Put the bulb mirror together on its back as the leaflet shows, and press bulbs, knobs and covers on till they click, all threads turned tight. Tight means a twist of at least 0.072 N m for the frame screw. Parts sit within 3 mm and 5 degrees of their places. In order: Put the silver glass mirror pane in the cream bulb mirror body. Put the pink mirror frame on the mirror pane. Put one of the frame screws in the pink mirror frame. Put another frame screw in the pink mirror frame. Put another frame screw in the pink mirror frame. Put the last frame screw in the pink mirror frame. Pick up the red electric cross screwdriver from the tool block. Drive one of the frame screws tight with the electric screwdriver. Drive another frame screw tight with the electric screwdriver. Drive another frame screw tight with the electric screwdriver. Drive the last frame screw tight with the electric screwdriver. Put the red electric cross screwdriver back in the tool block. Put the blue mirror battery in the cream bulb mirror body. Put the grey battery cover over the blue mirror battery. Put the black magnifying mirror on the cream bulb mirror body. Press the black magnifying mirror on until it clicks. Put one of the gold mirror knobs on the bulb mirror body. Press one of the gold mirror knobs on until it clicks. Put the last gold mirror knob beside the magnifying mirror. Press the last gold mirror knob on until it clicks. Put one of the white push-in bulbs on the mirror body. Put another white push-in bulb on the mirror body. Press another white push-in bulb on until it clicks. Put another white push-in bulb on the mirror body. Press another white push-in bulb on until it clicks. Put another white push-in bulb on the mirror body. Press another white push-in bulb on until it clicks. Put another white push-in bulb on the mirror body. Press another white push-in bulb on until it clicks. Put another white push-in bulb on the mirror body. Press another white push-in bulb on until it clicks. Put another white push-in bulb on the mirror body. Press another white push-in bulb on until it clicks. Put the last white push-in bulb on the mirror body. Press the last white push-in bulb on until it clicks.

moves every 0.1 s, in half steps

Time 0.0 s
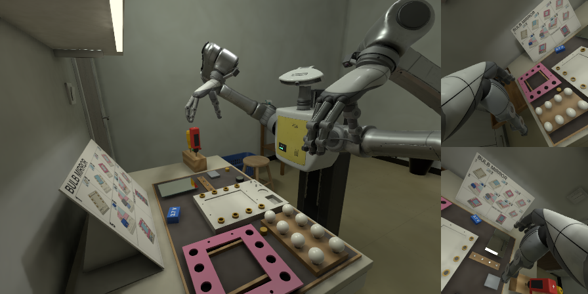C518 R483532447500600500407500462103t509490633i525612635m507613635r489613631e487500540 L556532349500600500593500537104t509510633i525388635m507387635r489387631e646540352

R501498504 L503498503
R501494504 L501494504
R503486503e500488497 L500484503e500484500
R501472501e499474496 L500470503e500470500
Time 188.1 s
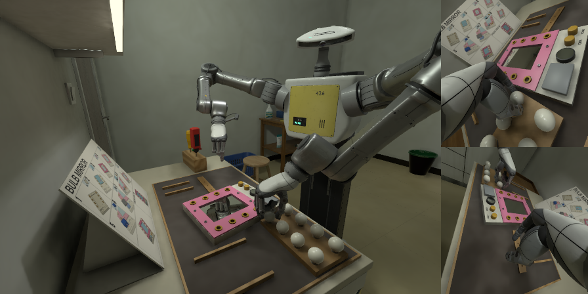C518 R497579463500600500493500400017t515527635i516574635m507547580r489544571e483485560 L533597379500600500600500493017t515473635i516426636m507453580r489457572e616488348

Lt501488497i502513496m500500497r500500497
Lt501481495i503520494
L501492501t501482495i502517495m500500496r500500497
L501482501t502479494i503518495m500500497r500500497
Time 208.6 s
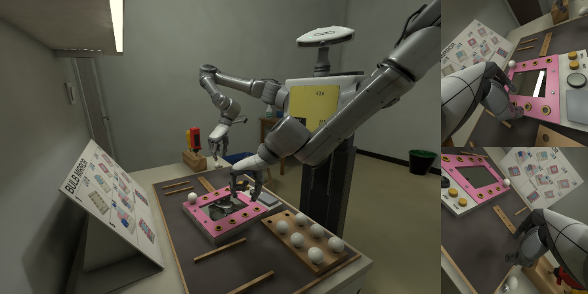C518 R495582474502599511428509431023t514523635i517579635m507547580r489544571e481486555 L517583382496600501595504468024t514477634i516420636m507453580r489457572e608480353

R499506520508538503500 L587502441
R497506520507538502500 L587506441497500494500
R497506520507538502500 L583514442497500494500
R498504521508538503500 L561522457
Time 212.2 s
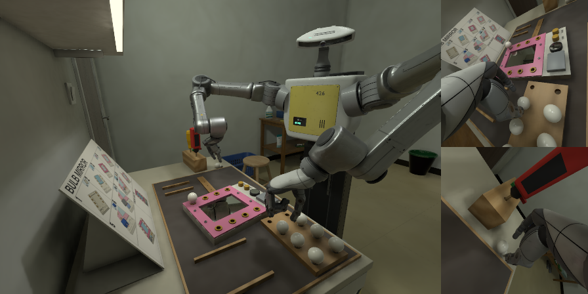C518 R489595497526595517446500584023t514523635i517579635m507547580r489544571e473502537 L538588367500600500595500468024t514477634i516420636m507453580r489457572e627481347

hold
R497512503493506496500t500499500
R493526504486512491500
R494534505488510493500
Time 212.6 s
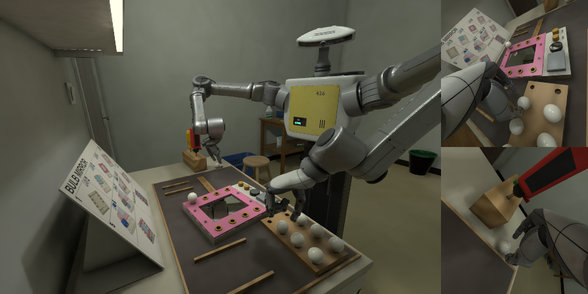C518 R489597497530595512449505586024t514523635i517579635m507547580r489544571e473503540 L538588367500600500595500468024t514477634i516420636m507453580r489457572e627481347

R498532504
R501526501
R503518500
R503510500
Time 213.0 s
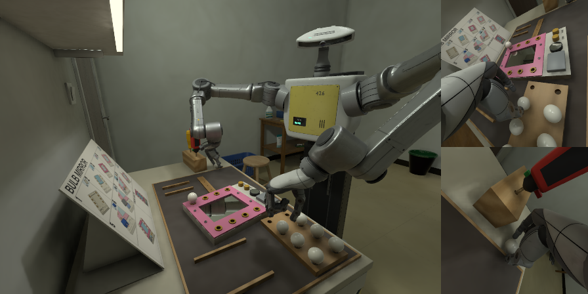C518 R488603498531595509451508587024t514522635i517579635m507547580r489544571e473506540 L538588367500600500595500468024t514477634i516420636m507453580r489457572e627481347

hold
hold
Rt501503500i500498500
Rt501507500i500495500
hold
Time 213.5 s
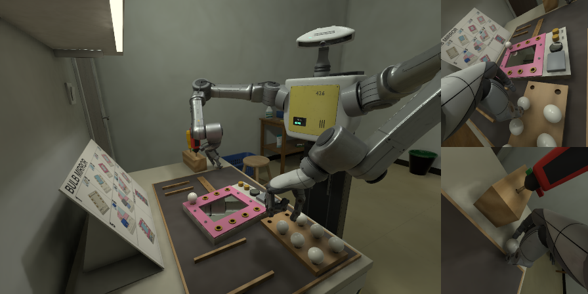C518 R488604498531595508451508587021t514524635i517577636m507547580r489544571e473507540 L538588367500600500595500468024t514477634i516420636m507453580r489457572e627481347

Rt501506500i500495500
Rt501503499i500498499
Rt501508498i500494499m500500499r500500499
Rt501510497i501492498m500500496r500500497
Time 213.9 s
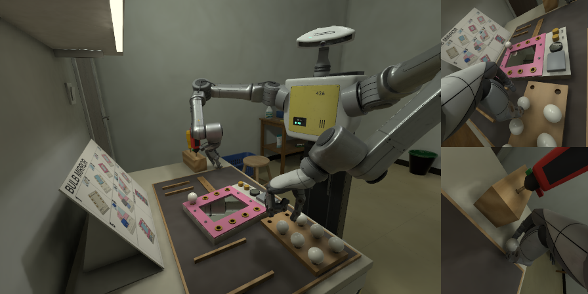C518 R488604498531595508451508587015t515528634i517573635m507547580r489544571e473507540 L538588367500600500595500468024t514477634i516420636m507453580r489457572e627481347

Rt500506499i500495499
Rt500505499m500500497r500500497
Rt500504499i500495499m500500497r500500497
Rt500504499m500500497
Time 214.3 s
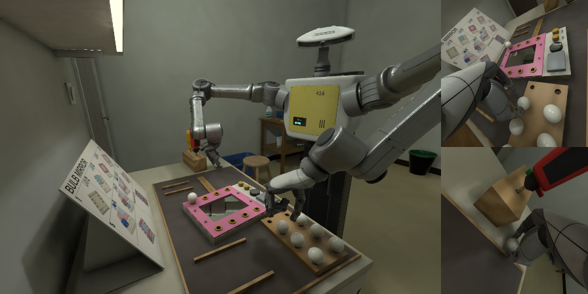C518 R488604498531595508451508587014t515529634i516573635m507547576r489544567e473507540 L538588367500600500595500468024t514477634i516420636m507453580r489457572e627481347

Rt500505499r500501498
R503490500e500492492
R503480500
R501462501
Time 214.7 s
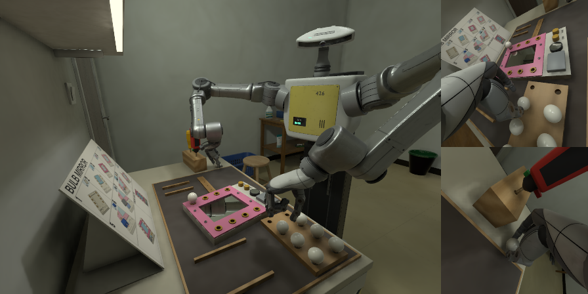C518 R488602498531595509451508587014t515529634i516573635m507547573r489545565e473505540 L538588367500600500595500468024t514477634i516420636m507453580r489457572e627481347

R501446499
R502432484498498504500t500505499m500501499r500500499
R501426466495496510500t500506499i501493499
R501446442491492520500t500507499m500501498r500501498
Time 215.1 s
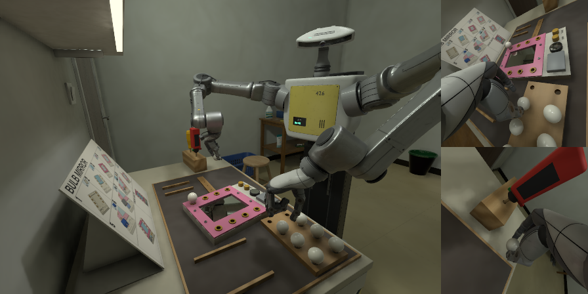C518 R488589494528596507450508586015t515529634i516573635m507548572r489545564e474498541 L538588367500600500595500468024t514477634i516420636m507453580r489457572e627481347

R501472425488488528500t500508498i501491498m500500498r500501498
R503488418486488532500t500507498i501493498m500500497r500501498
R501494419485488533500t499504499i500495499m500500499e497492415
R501498419483488532500t499505499i501495499m500500501r500500501
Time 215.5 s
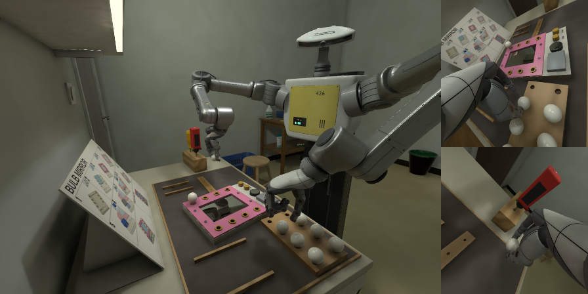C518 R487586478507600500441504581015t515529634i516572635m507548569r489546562e473496527 L538588367500600500595500468024t514477634i516420636m507453580r489457572e627481347

R501498419483486532500t499505499
R501500419483488532500t499507499i501493499
R500498421482488533500t499508499i501492498m500500499r500500499
R500500421483488535500t499509498i501491498r500500498
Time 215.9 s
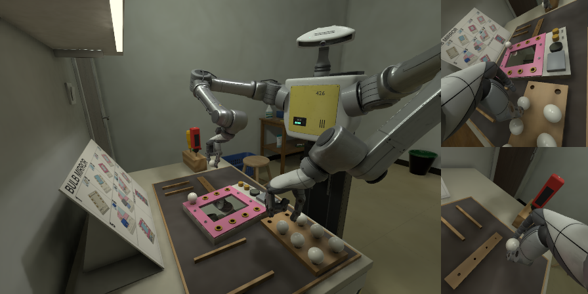C518 R486586462487599489435500576014t515529634i517573636m507548571r489546563e475496510 L538588367500600500595500468024t514477634i516420636m507453580r489457572e627481347

R500500421485486533500t499510497i501490497m500501498
R501502419483486532500t499511497i501489497m500501498r500501498e530490403
R500500421483488532500t499511497e537486402
R500500421483488535500t500511497e540494405
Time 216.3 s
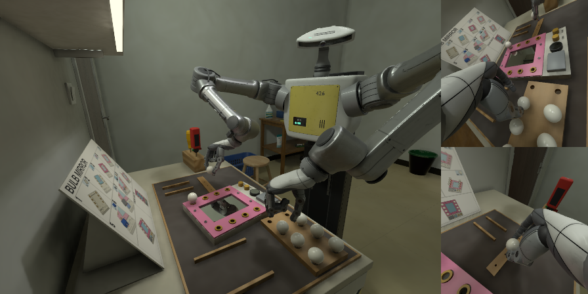C518 R485586445467591476429492570014t515529634i516572635m507549569r489546561e480495490 L538588367500600500595500468024t514477634i516420636m507453580r489457572e627481347

R500502421485488533500t500511497e547496404
R498502422483488532500t500511497e548500411
R497502423483488532500t499511497e548516417
R497506423485488533500t499511498e557518414
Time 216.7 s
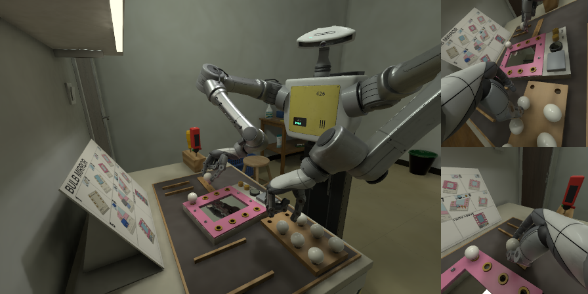C518 R483586425447576462426481564014t515529634i516572635m507549568r489547560e490496472 L539588367500600500595500468024t514477634i516420636m507453580r489457572e627481347

R497508423485488531500t499511498e559518420
R496512438489490521500t499511497
R497512456495496510500t499511497
R496510481t499511497
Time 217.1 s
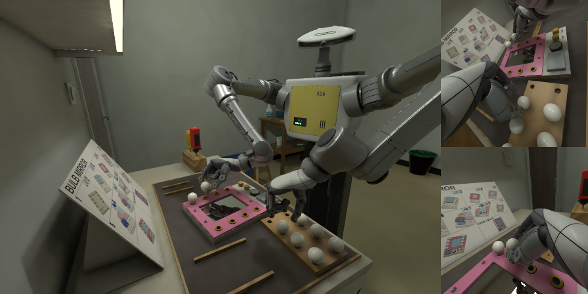C518 R482588411439564453425474561014t515529634i516572635m507549568r489547560e499500459 L539588366500600500595500468024t514477634i516420636m507453580r489457572e627481347

Rt499509498i502491498
R500500503t498506499i501494499
Rt499504499i501496499m500499502r500499502
Rt498505499m500499503
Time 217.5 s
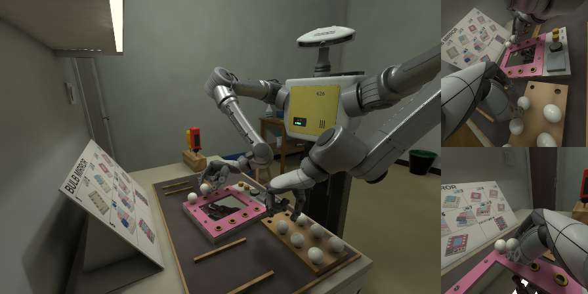C518 R482589410439564453426474561015t515529634i517572635m507549568r489546561e499501459 L538588367500600500595500468024t514477634i516420636m507453580r489457572e627481347

R500502503t498505499r500499503
R498506504t498505499m500500502
R500508506t498505499
R501510504t498505499
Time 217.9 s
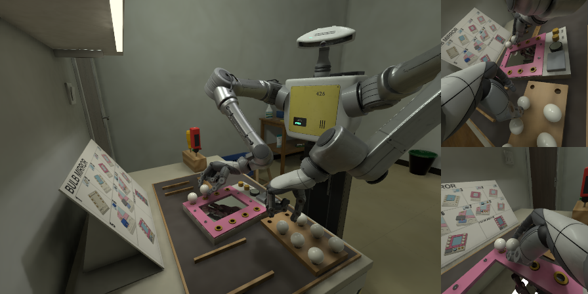C518 R482590410439564453426474561015t515529634i517572635m507548571r489546563e499502459 L538588367500600500595500468024t514477634i516420636m507453580r489457572e627481347

R500510503t498505499
R500510503t498505499
R500510503t498505499
Rt498505499
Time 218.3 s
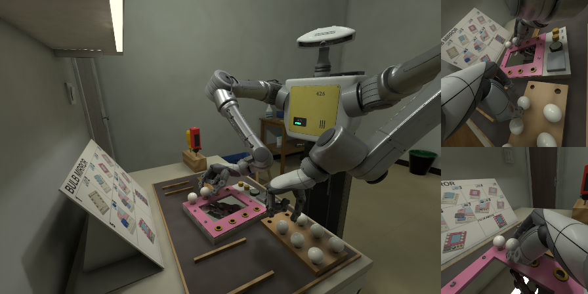C518 R482593410439564453426474561015t515529634i517572635m507548572r489546564e499504458 L538588367500600500595500468024t514477634i516420636m507453580r489457572e627481347

R500502503t498505499m500500501
Rt498505499
Rt498505499
Rt498505499
Rt498505499
Rt499505499
R498498504t499505499
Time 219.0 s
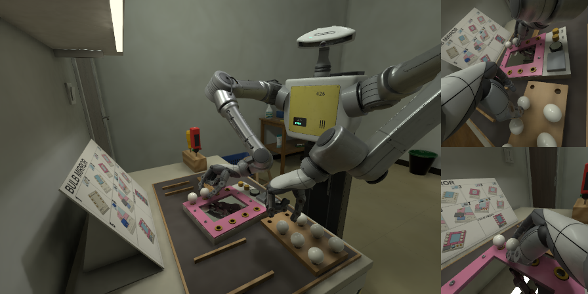C518 R482593410439564453426474561015t515529634i517573635m507548572r489546564e499504458 L538588367500600500595500468024t514477634i516420636m507453580r489457572e627481347

Rt499505499
Rt499505499
Rt499505499
Rt499505499
Rt499503499i500497499
Rt500501500i500499500
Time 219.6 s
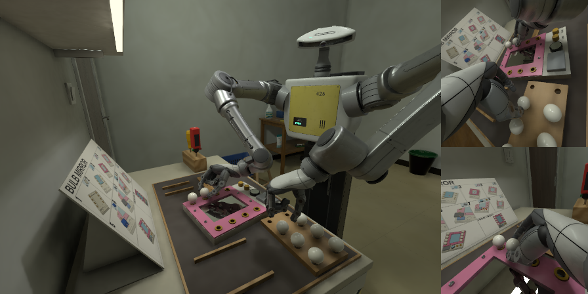C518 R482593410439564453426474561015t515529634i517573635m507548572r489546564e499504458 L538588367500600500595500468024t514477634i516420636m507453580r489457572e627481347

Rt500499500i500501500
hold
Rt500499500i500501500
Rt500499500i500501500
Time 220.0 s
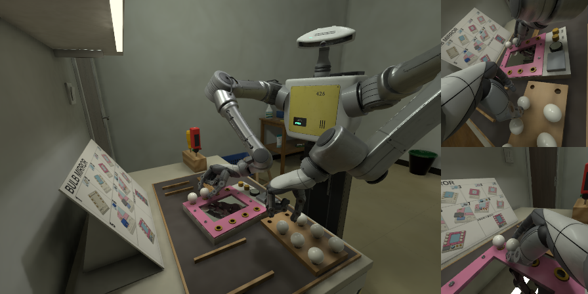C518 R482593410439564453426474561017t515527634i517574635m507548572r489546564e499504458 L538588367500600500595500468024t514477634i516420636m507453580r489457572e627481347

Rt499497500i500503500
Ri500502500
Rt500497500m500500502r500499502
Ri500501500m500499505r500498505
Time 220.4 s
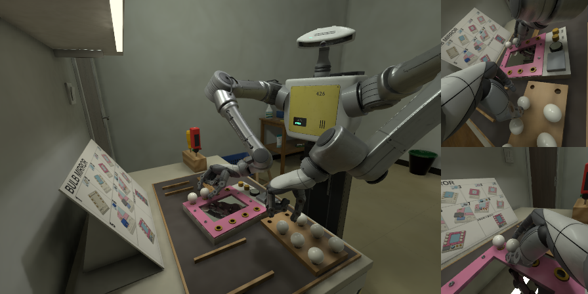C518 R482593410439564453426474561021t514524634i517576635m507548573r489545564e499504458 L538588367500600500595500468024t514477634i516420636m507453580r489457572e627481347

R500486503m500499506r500499505
R500452503i499501500r500499505
R500430503502500496500m500500503
R496448504510502485500
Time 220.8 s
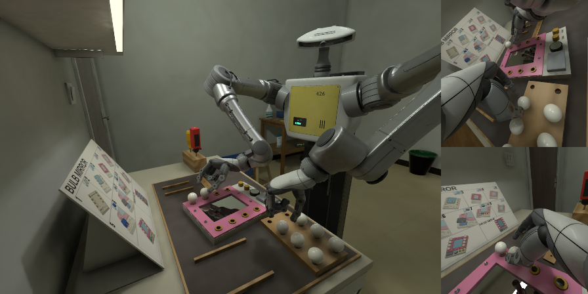C518 R482585410440565453425474561022t514524634i516577635m507547579r489543570e499497461 L538588367500600500595500468024t514477634i516420636m507453580r489457572e627481347

R489480505521506475500r500500501
R486496502525508471500
R486498502525508468500
R487498504524506470500
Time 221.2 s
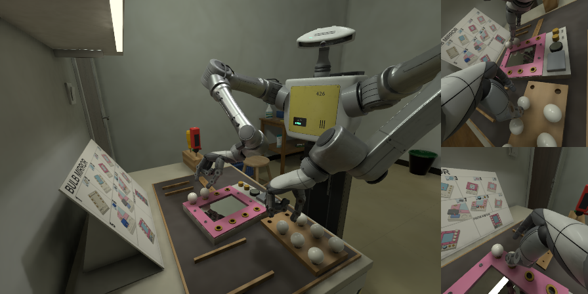C518 R480584411452582468424479561022t514524634i516577635m507547580r489543571e495492466 L538589367500600500595500468024t514477634i516420636m507453580r489457572e627481347

R487498507524506470500
R487500504525506468500
R486500505525506468500
R484500504524506470500
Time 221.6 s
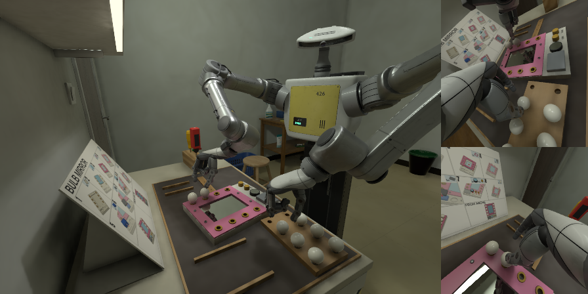C518 R478584413471595486423485562022t514524634i516577635m507547580r489543571e492493470 L539588367500600500595500468024t514477634i516420636m507453580r489457572e627481347

R486500505524506470500
R486502505524506470500
R487504504522506474500
R493510504513504485500
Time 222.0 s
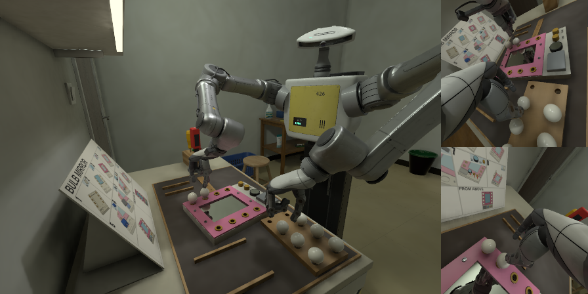C518 R476585414491600504423491563022t514524634i516577635m507547580r489543571e491496470 L538588367500600500595500468024t514477634i516420636m507453580r489457572e627481347

R498518504
R500520503
R498526504
R498526504
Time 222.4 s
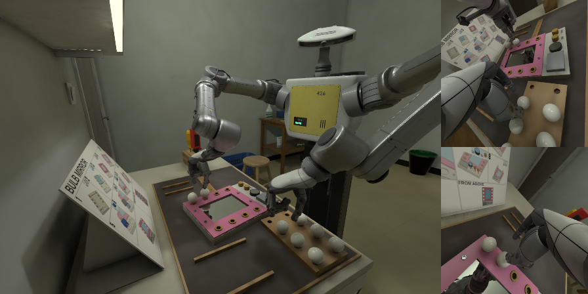C518 R476586413494600505423492564020t514525633i516577635m507547580r489543571e491498470 L539588367499600500595500468024t514477634i516420636m507453580r489457572e627481347

R497524506
hold
Rt499496501
R497516506t499494501i500502500
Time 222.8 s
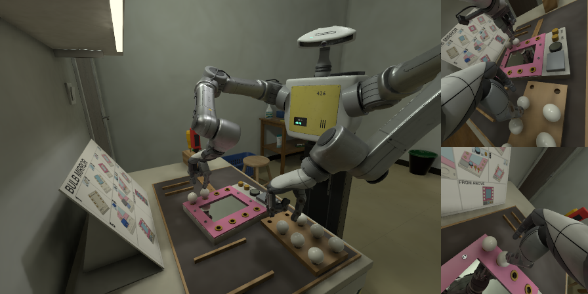C518 R476587413495600504423493564020t515526633i516577635m507547580r489543571e491498470 L539588367500600500595500468024t514477634i516420636m507453580r489457572e627482347

R497492506t499493501
R497470508503498503500t499493502
R497452511501496504500t499497501
R498450518500490503500t500501500
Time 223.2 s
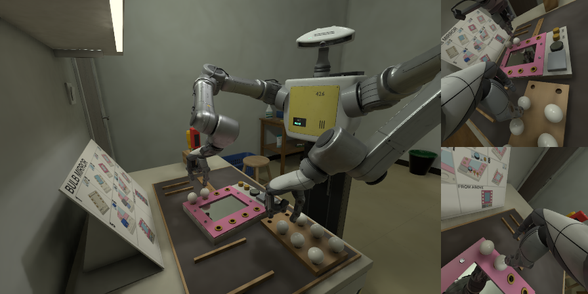C518 R475583414494600505423492563028t513519635i516579635m507547580r489543571e490495472 L538589366500600500595500468024t514477634i516420636m507453580r489457572e627481347

R493466534500478500500t501503499
R486480546500468497500
R481490553500464497500
R483494552500464497500
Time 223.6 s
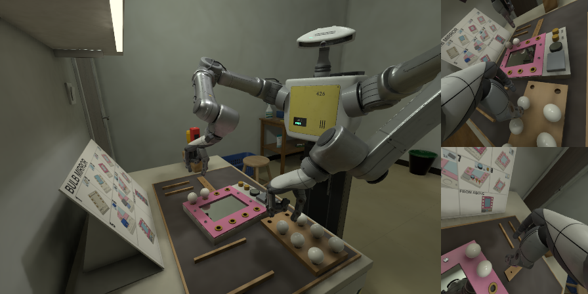C518 R473577421494600504413493549025t514522634i516579635m507547580r489543571e486487483 L539588367500600500595500468024t514477634i516420636m507453580r489457572e627481347

R483496552500464497500
R486496552500462497500
R484496553500462497500 L503498503
R484498553500462497500
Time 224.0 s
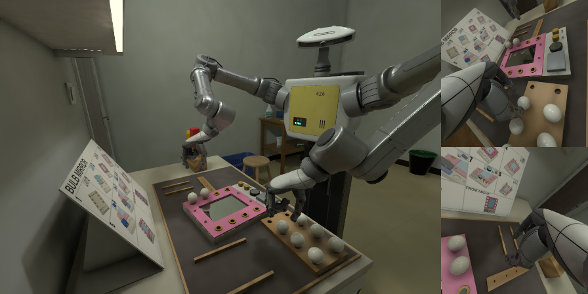C518 R470577431495600502403494523025t514522634i516579635m507547580r489543571e481482498 L538588367500600500595500468024t514477634i516420636m507453580r489457572e628481347

R483500552499464496500
R483498552499464496500
R484498550500464497500
R486498552500462497500
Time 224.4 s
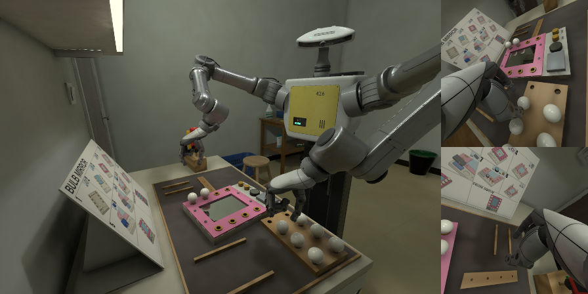C518 R465577442497600501400497493025t514522634i516579635m507547580r489543571e479480516 L538588367500600500595500468024t514477634i516420636m507453580r489457572e628481347

R486500552499462496500
R483500552499464496500e501498586
R483502552500464497500e504500584
R486504549500466497500e506504577
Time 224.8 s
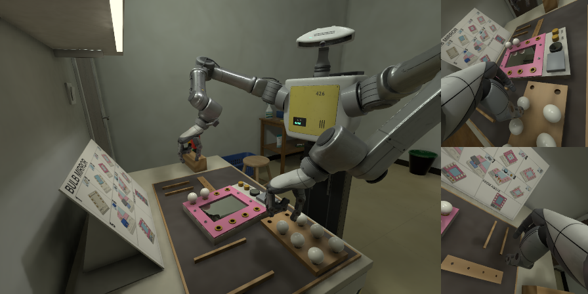C518 R462577453499600500406499467025t514522634i516579635m507547580r489543571e479480534 L538588367500600500595500468024t514477634i516420636m507453580r489457572e628481347

R489510541499476499500e505506558
R492512529499488499500e503508533
Re500508511
hold
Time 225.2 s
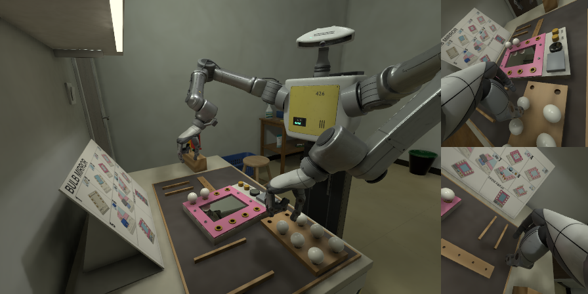C518 R460579459500600500410500456025t514522634i516579635m507547580r489543571e480481544 L538588367500600500595500468024t514477634i516420636m507453580r489457572e627481347

hold
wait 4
R503498500
hold
hold
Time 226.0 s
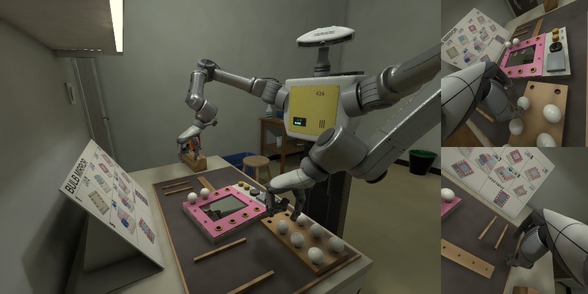C518 R460579459500600500410500456025t514522634i516579635m507547580r489543571e480481543 L538588367500600500595500468024t514477634i516420636m507453580r489457572e627481347

L503522500
L501544499
L501546499
L501530499
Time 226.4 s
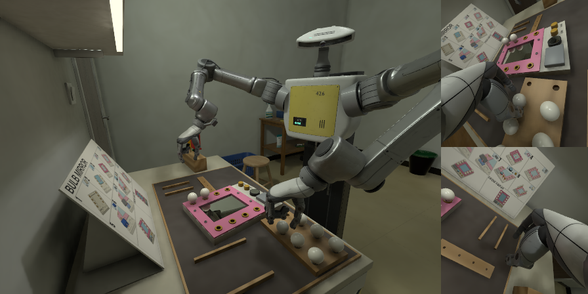C518 R460579459500600500410500456025t514522634i516579635m507547580r489543571e480481543 L538595367500600500595500468024t514477634i516420636m507453580r489457572e627488345

L501514501
hold
L503498503
Lt500498500i500503500
